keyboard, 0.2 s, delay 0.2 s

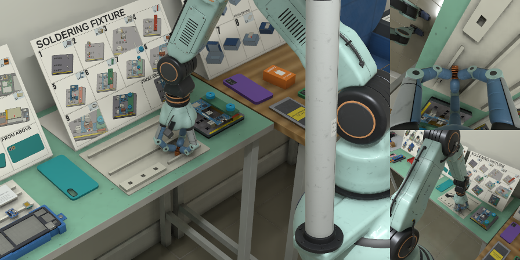R -36 1029 1325, 0 100 0, -72 1 69, 11, tips 0 -15 132, 12 8 132, -10 6 131. Base. Camera 1841, 0 59 81, 100 -1 0

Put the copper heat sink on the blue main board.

> d11 r16 w12 q19 x11 index 1 -1 0
